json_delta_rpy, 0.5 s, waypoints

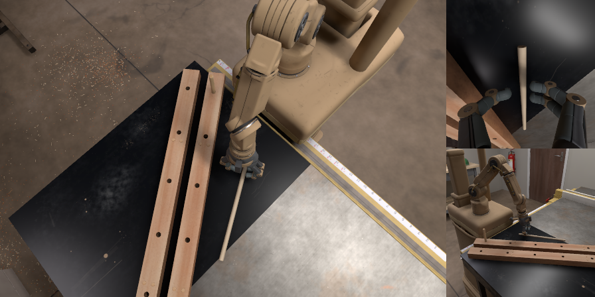R 358 119 32, 14 14 -98, -51 86 5, 24, tips 0 -20 108, 10 19 109, -10 19 109. Camera 494 240 815, -18 -25 -95, -72 70 -5

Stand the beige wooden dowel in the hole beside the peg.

{"arm": {"position": {"x": 14.8, "y": 15.0, "z": -28.0}, "rotation": {"roll": -0.4, "pitch": 1.1, "yaw": 0.1}, "grip": 0.19, "thumb": {"thumb_x": 0.0, "thumb_y": 4.0, "thumb_z": 0.0}, "index": {"index_x": 0.0, "index_y": -3.0, "index_z": 0.0}, "middle": {"middle_x": 0.0, "middle_y": -3.0, "middle_z": 0.0}}}
